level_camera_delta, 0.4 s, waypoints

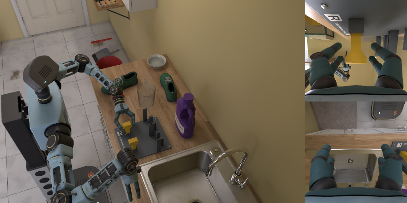R -92 1207 584, 0 100 0, -35 0 94, 112, tips 19 -66 131, 19 66 131, -19 66 131, -19 -66 131. L -142 1332 1013, 32 41 -86, 93 1 35, 65, tips 19 41 131, 19 -41 131, -19 -41 131, -19 42 131. Base. Camera 2325, 1 74 67, 100 -1 0

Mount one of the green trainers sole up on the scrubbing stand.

R500500500500500500500 L494460521502501499502t500503501i500497500m500497500r500503500 B500500500
